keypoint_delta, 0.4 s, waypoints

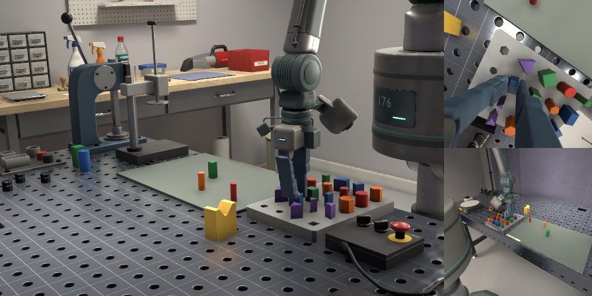R 145 371 1127, 1 100 2, 60 -2 80, 20. Base. Camera 425, -1 24 97, 100 4 0

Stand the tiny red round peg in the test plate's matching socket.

R489449508494499498505499500 B500500500
